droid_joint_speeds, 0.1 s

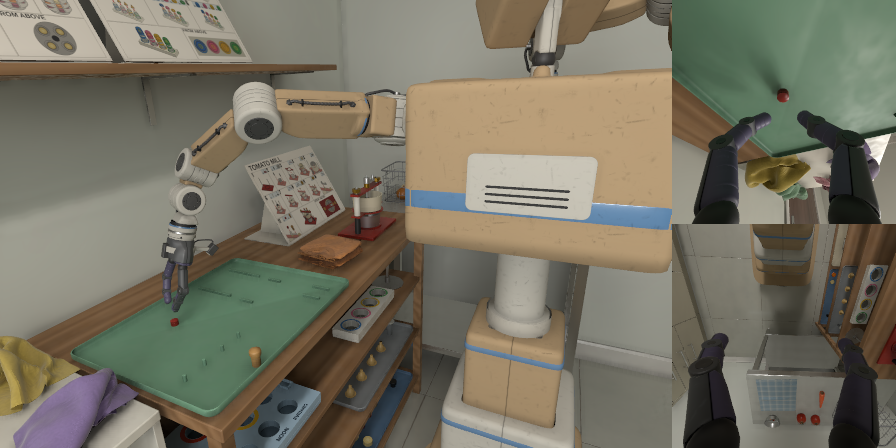R joints 141 -10 -100 90 -68 49 106, 282 14 330, 0 0 -100, 0 100 0, 126, tips 0 -74 146, 0 74 147. L joints 75 139 -131 68 -46 10 94, -298 697 64, -29 12 -95, -38 -93 0, 30, tips 0 24 146, 0 -23 146. Torso joints 543. Base. Camera -855 -42 518, 83 46 -33, 47 -88 -5

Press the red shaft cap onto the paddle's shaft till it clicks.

[0.00, 0.00, 0.00, 0.00, 0.00, 0.00, 0.00, 0.00, 0.000, 0.000, 0.000, 0.000, 0.000, 0.000, 0.00, 0.00, 0.00, 0.00, 0.00, 0.00, 0.00, 0.76, 0.000, 0.000, 0.000, 0.000, 0.000, 0.000, 0.000, 0.000, 0.000, 0.00]
